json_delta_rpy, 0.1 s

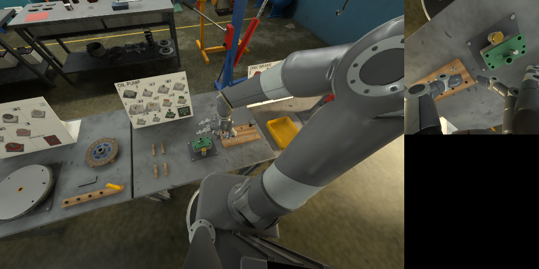R 394 124 128, 0 0 -100, 16 99 0, 26, tips 0 -31 157, 30 120 161, 0 18 160, -30 125 157. Base. Head 8 60. Camera 6 166 791, 50 7 -87, 14 -99 0

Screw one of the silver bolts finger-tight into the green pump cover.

{"arm": {"position": {"x": 2.2, "y": -5.9, "z": -2.3}, "rotation": {"roll": 0.0, "pitch": 0.0, "yaw": -1.8}, "grip": 0.13, "thumb": {"thumb_x": 0.0, "thumb_y": 2.2, "thumb_z": 0.3}}}
